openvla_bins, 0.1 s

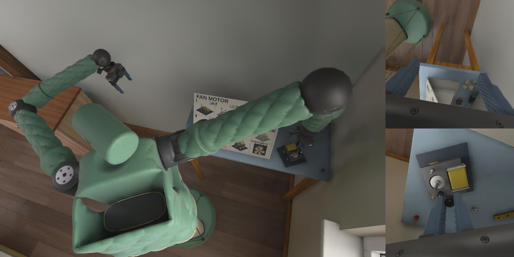R 583 85 1166, 15 47 87, -24 -84 49, 14. L -399 -258 1258, 34 51 79, 35 -85 39, 90. Base. Camera 1296, -15 -47 -87

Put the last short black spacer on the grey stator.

124 132 125 128 128 128 25 128 128 128 128 128 128 208 128 128 128
